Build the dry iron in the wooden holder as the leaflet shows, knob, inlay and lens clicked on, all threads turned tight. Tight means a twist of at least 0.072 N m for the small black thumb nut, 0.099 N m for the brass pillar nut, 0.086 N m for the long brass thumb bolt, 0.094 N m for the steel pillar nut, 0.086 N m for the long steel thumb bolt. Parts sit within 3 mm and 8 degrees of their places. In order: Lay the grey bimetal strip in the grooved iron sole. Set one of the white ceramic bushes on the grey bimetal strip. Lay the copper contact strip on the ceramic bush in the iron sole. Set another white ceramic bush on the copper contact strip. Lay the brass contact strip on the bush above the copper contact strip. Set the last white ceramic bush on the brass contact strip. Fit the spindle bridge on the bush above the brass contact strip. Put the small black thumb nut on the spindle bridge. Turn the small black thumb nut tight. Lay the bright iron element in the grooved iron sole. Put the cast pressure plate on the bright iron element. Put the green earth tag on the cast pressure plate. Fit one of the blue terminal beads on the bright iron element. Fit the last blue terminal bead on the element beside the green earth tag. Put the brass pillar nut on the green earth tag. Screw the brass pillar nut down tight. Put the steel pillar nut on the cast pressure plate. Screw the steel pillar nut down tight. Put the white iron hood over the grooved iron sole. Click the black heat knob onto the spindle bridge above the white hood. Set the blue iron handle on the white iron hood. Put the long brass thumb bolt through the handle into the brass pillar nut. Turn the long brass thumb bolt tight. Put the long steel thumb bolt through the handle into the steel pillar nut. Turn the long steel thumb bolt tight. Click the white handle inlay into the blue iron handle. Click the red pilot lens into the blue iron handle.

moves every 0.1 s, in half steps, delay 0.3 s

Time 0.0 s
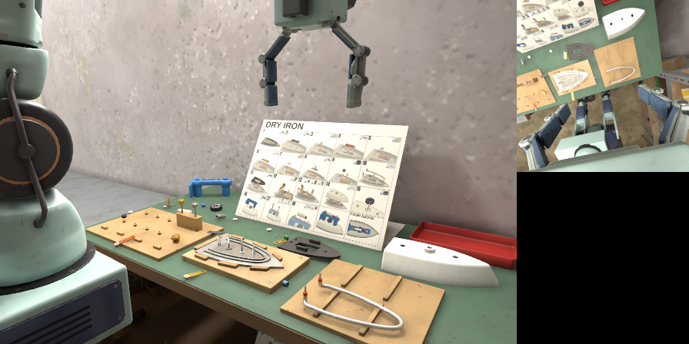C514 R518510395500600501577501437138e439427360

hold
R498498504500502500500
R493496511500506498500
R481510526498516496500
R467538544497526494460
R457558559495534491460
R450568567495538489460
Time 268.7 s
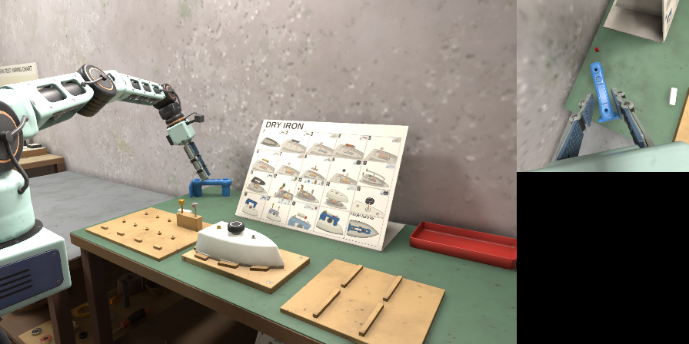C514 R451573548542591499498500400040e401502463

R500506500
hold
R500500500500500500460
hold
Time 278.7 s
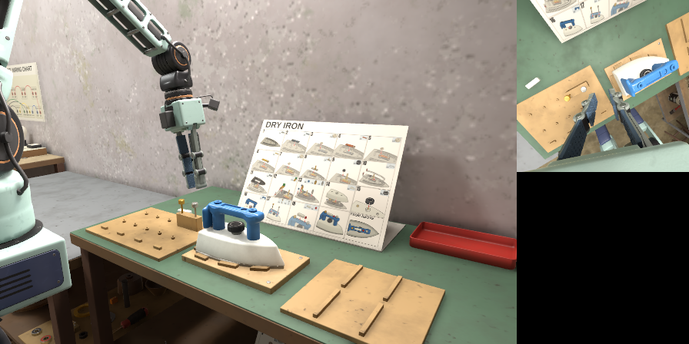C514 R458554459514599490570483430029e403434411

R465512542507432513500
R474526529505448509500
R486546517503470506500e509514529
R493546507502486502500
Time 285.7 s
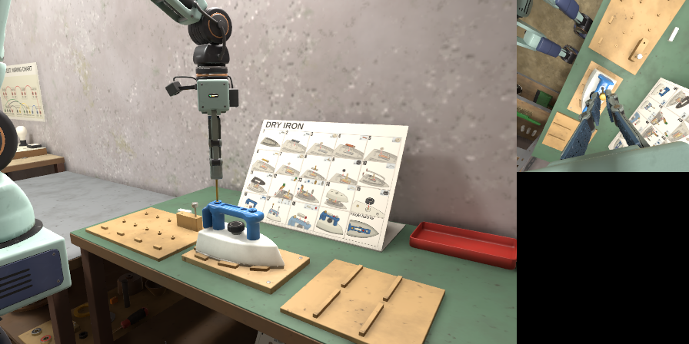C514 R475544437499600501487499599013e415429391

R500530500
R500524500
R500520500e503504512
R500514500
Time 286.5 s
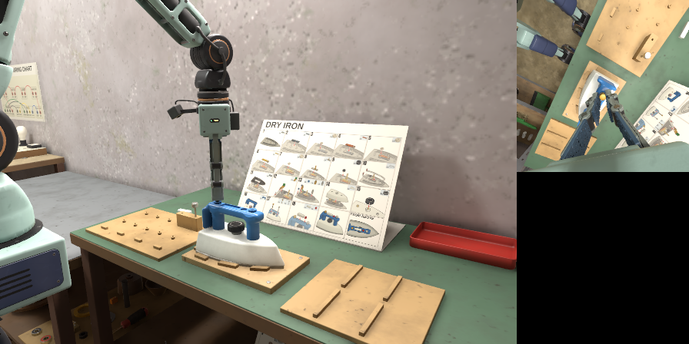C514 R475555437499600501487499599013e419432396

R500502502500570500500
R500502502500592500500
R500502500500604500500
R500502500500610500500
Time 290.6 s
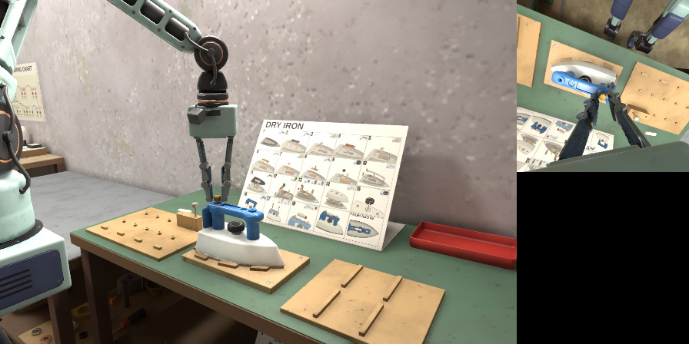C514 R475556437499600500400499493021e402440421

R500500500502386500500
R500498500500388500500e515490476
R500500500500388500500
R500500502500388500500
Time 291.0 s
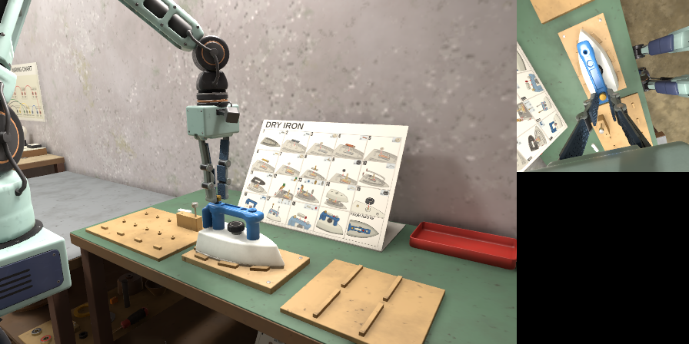C514 R474556437500600500440500420021e407435413

R500500498500388500500
R500500498500386500500
R500500500500386500500
R500500502500388500500
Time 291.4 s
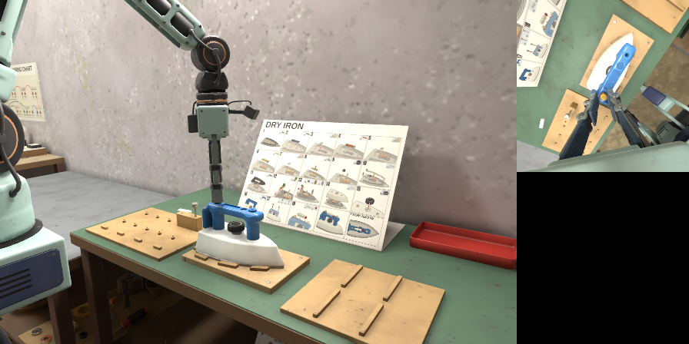C514 R474556437500600500511500401021e411433407

R500500500500386500500
R500500500500386500500e507500491
R500500500500388500500
R498500500500388500500
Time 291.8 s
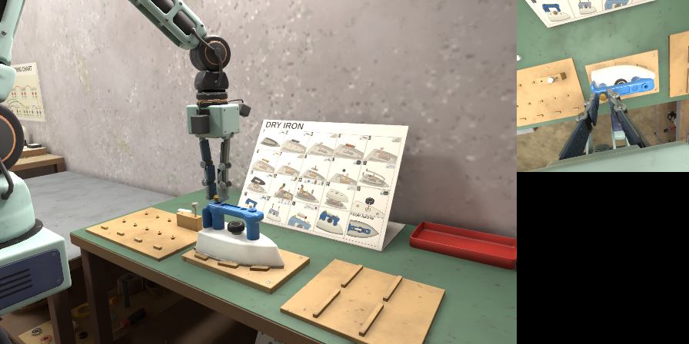C514 R474555437500600501588500453021e414432402

R500500498498388500500
R500500500500386500500
R500500502500386500500
R500500500500388500500
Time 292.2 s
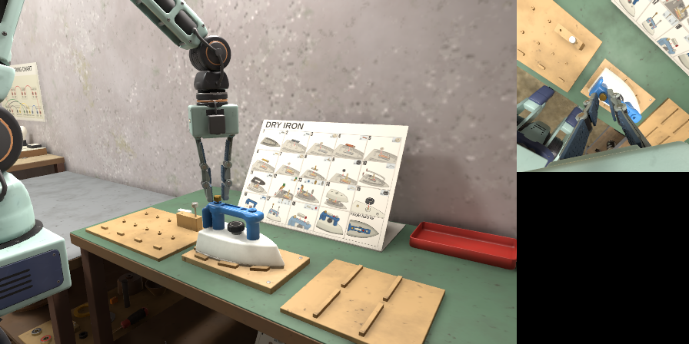C514 R474555437500600501593500536021e416432400

R500500500500390500500
R500500500500398500500
R500500500500416500479
R500500500500452500500
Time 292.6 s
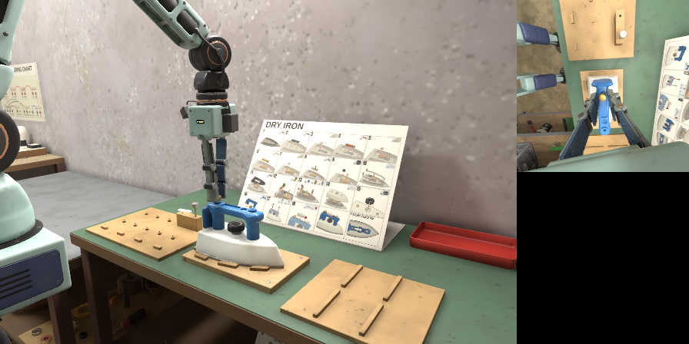C514 R474555437500600500533500594021e418432397

R500500500500486500500
R500500500500498500500
hold
hold
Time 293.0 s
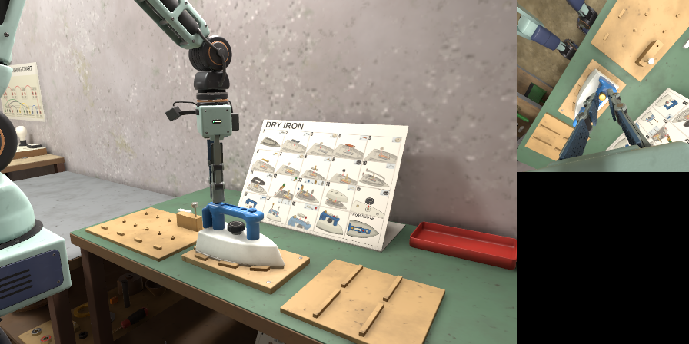C514 R474555437500600500473500596021e419432395

hold
hold
R500500502502506500500
R500500502502536500500
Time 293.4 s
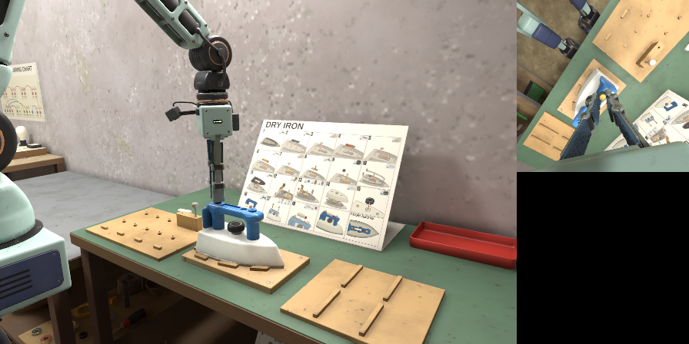C514 R474556437500600500472500596014e419432395

R500500502500570500500
R500500502500594500500e488500515
R500500502500610500500
R500500502500614500500
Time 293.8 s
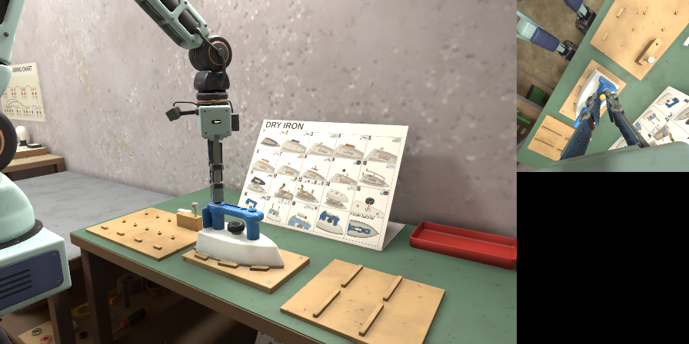C514 R474556437500600501484499599013e419432395

R500500502500614500500
R500500502500616500500
R500500502500616500500
R500500502500616500500
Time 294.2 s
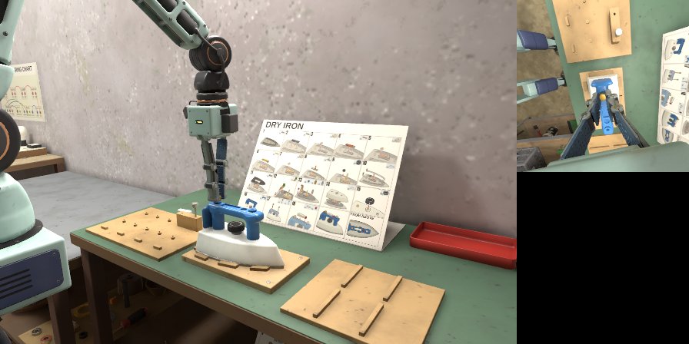C514 R474556437500600501559500581013e417432398

R500500502500616500500
R500500502500616500500e486504518
R500500502500616500500
R500500502500616500500
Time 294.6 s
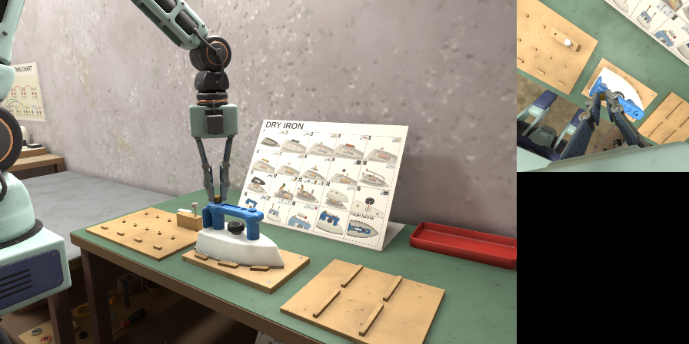C514 R474556437500600500600500506013e415432401

R500500502500616500500
R500500502500616500500
R498500502500616500500e483506524
R498500502500614500500
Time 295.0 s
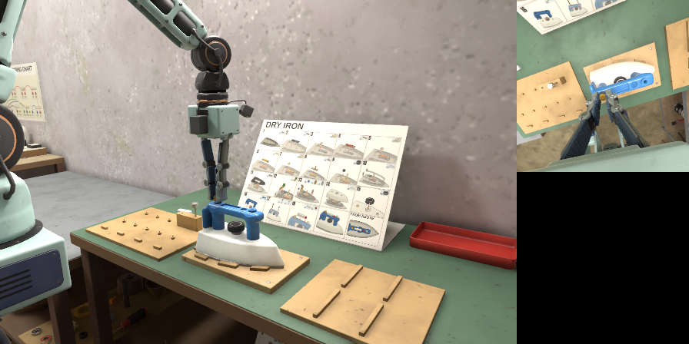C514 R475556437500600500568500427013e413433405

R500500502500614500500
R500500502500616500500
R500500502500616500500
R498500502500616500500e476516537
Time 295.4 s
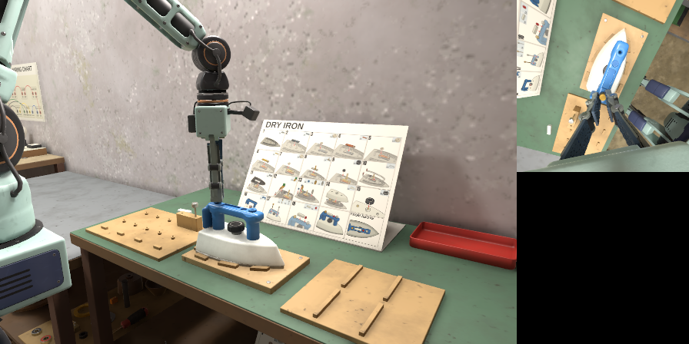C514 R475556437499600500497500400013e409434409

R498500502500614500500
R500500502498616500500
R500500502500612500500
R500500502500604500500
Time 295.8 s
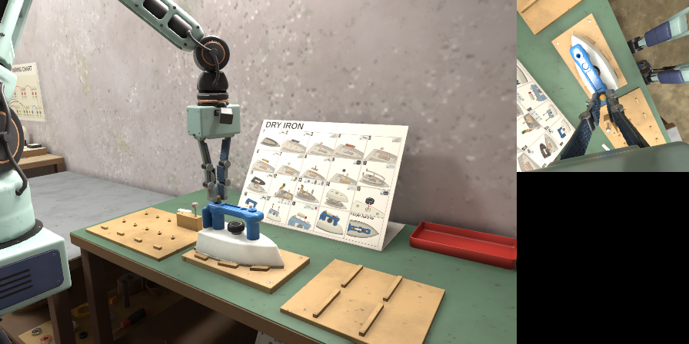C514 R475556437499600501415500447013e405437416

R500500502500584500500
R500500502500548500500
R500500502500516500500
hold
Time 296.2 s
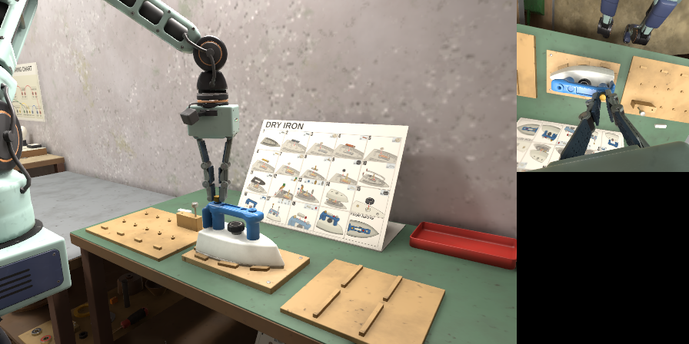C514 R475556437499600501404499529013e400442425

hold
R500500502500500500510
R500500502500500500508
hold
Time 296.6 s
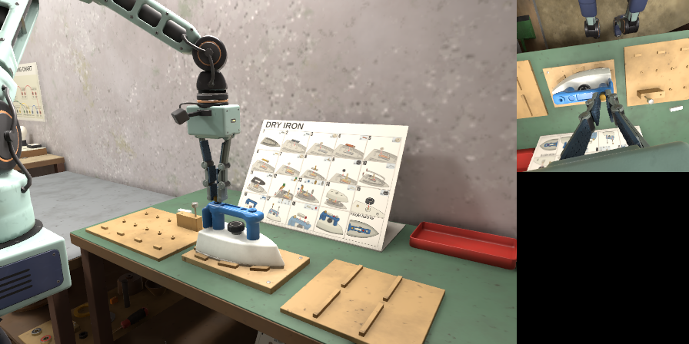C514 R475556437500600501413499549013e399443427

hold
R500500498500480500500
R500500498500446500500
R500500500500416500500e516480470
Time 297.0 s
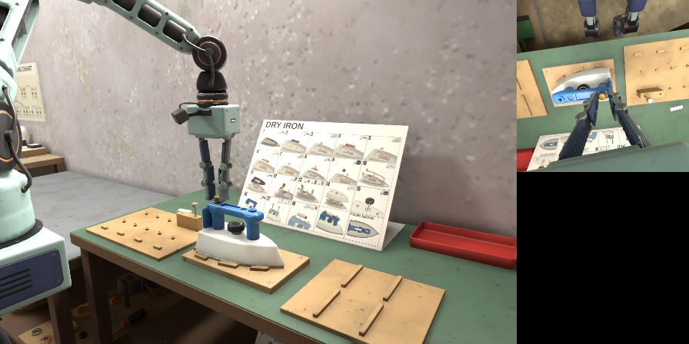C514 R475556438500600501413499549023e398444427

R500500500500396500500
R500498500500386500500
R500498500500384500500
R500500500500386500500
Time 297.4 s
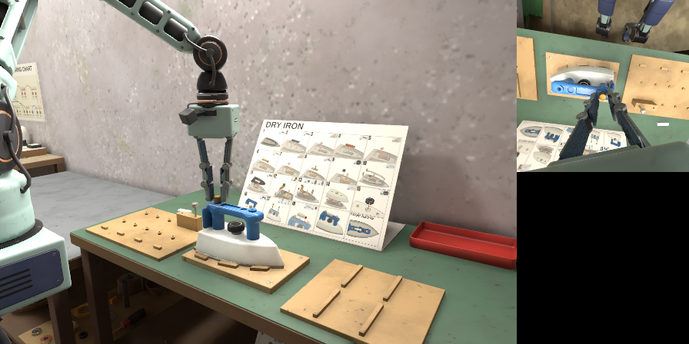C514 R475556437499600501401499515021e401441423

R500500500500386500500
R500500500500384500500
R500500500500384500500e515492478
R500500500500386500500
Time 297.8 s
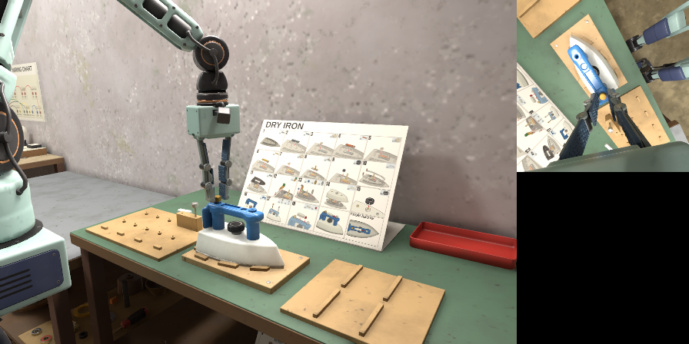C514 R474556437499600500425500434021e406436414

R500500500500384500500
R500500500500384500500
R500500500500386500500
R500500500500386500500
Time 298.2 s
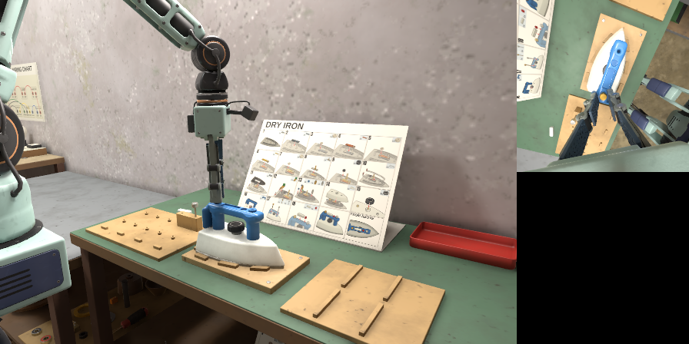C514 R474556437500600500504500400021e410434408

R500498500500386500500
R500500500500384500500
R500500500500384500500
R500500500500384500500e507498493
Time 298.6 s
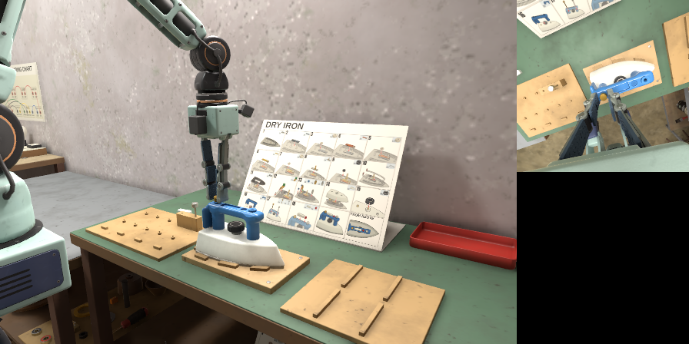C514 R474556437500600501579500439021e413433403

R500500500500384500500
R500500500498386500500
R500500498500386500500
R500500500500386500500
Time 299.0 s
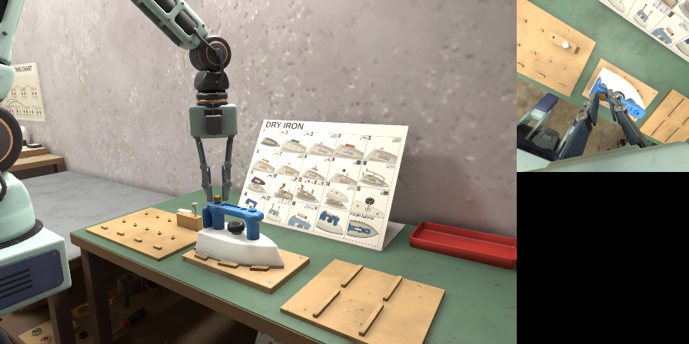C514 R475556437500600501597500524021e415432400

R500500500500384500500
R500500500500390500500
R500500500500404500500
R500500500500432500479
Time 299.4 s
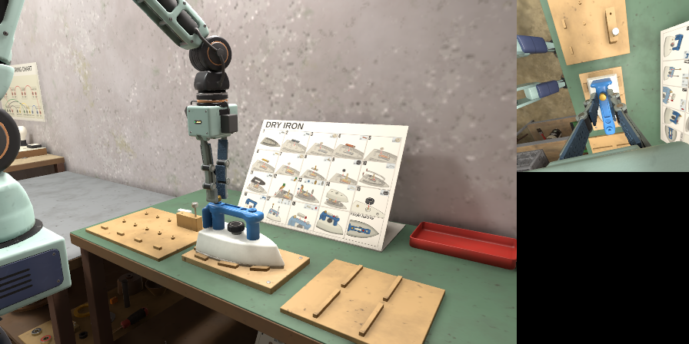C514 R474556437500600501544500590021e418432398

R500500500500468500500
R500500500
hold
hold
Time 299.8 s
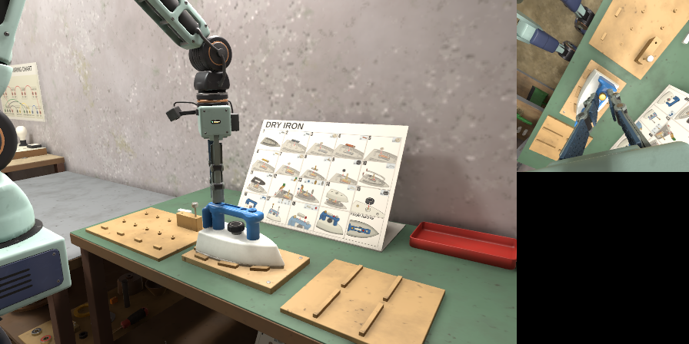C514 R474556437500600500480499598021e419431396

hold
R500500502500520500500
R500500502500554500500
R500500502500584500500
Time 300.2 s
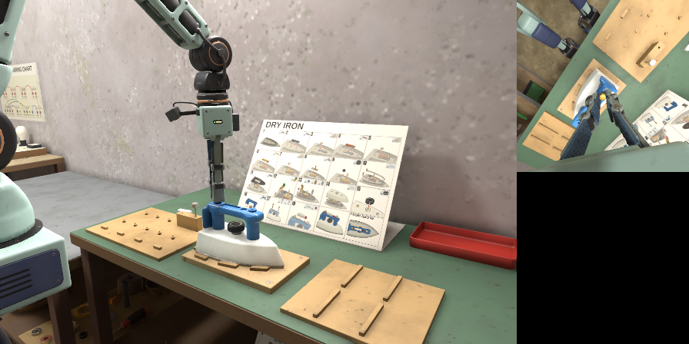C514 R474556437500600500472500596014e419431395

R500500502500604500500
R500500502500614500500e486502515
R500500502500616500500
R500500502500618500500
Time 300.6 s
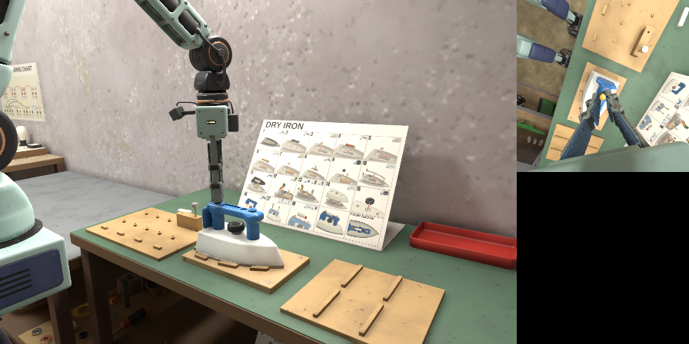C514 R474556437500600500508500600013e419432396

R500500502500616500500
R500500502500616500500
R500500502500616500500
R500500502500616500500
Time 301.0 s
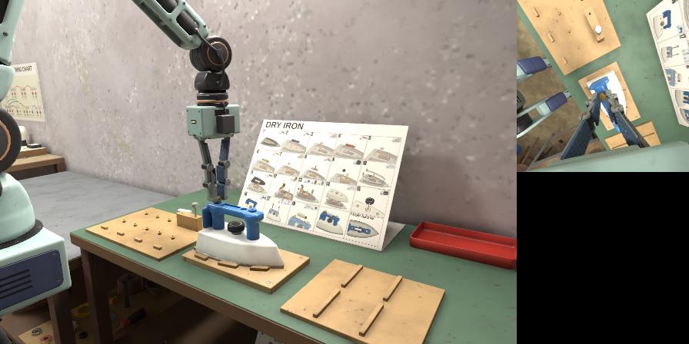C514 R474556437500600500582500557013e416432399

R500500502500618500500e486502520
R500500502500616500500
R500500502500614500500
R500500502500616500500
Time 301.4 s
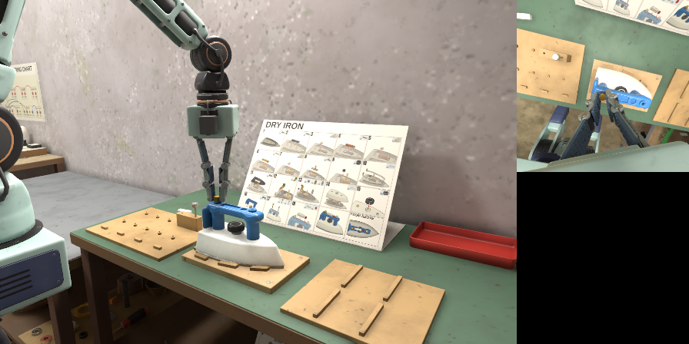C514 R474556437500600500599500485013e415432402

R500500502500618500500
R500500502500616500500e481508524
R500500502500614500500
R500500502500616500500
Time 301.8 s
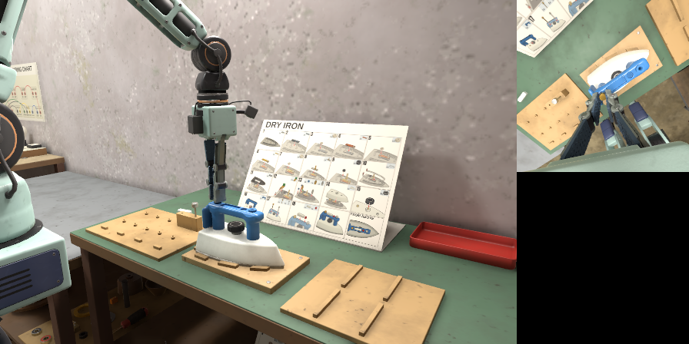C514 R474556437499600500541501409013e412433406

R500500502500616500500
R500500502500616500500
R500500502500616500500e475516539
R500500502500614500500
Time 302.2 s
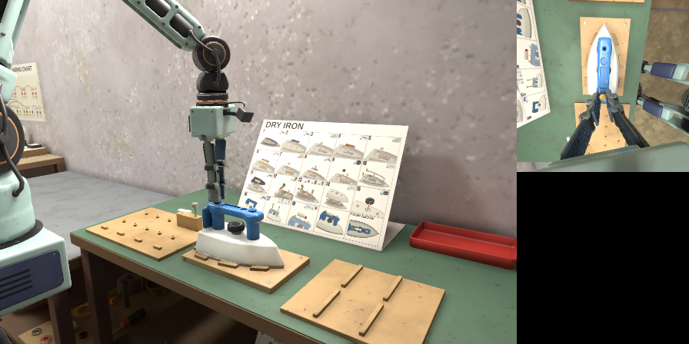C514 R474556437499600501465500406013e408435411

R500500502498616500500
R500500502498610500500
R500500502500596500500
R500500502500568500500
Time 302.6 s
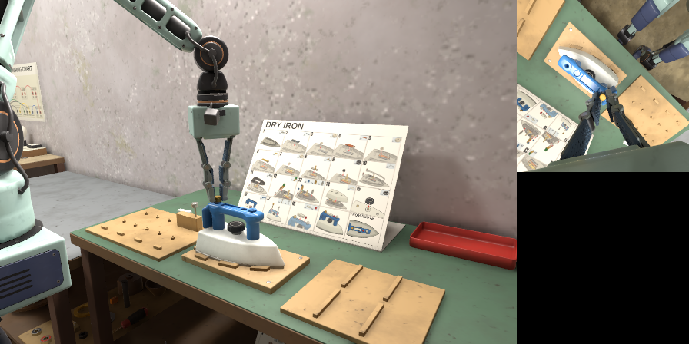C514 R475556437500600501403500478013e403438419

R500500502500530500500
hold
hold
R500500502500500500510
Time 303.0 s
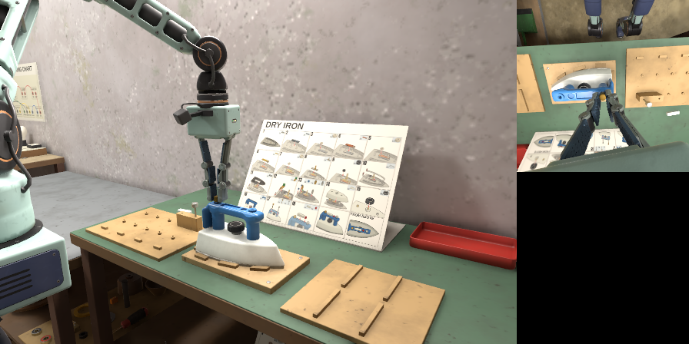C514 R475556437500600501411499546013e399443427

R500500502500500500507
hold
hold
R500500498500480500500
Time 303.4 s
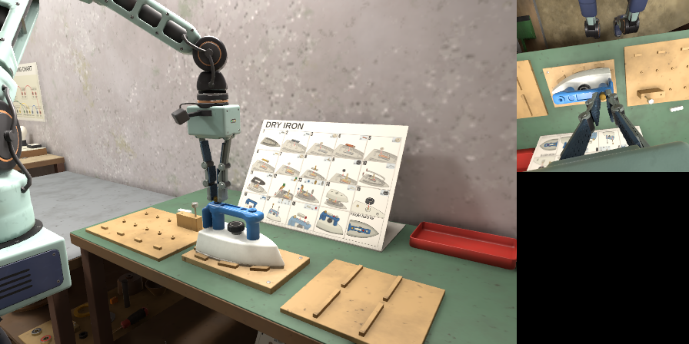C514 R475556437500600501413499549017e399443427

R500500498500450500500
R500500498500422500500
R500500500500402500500e518478466
R500498500500394500500
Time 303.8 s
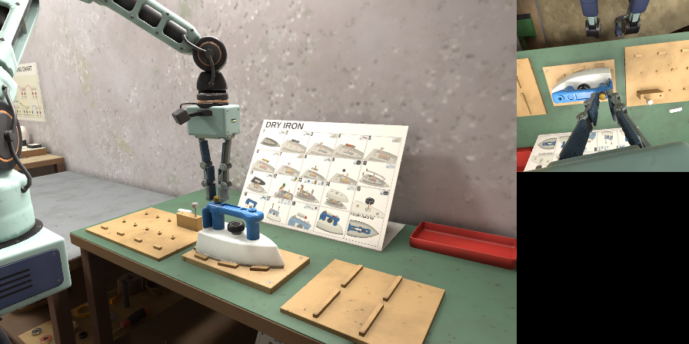C514 R475556437500600501410499544021e399443426

R500500500500394500500
R500500500500392500500
R500500500500392500500
R500498500500394500500
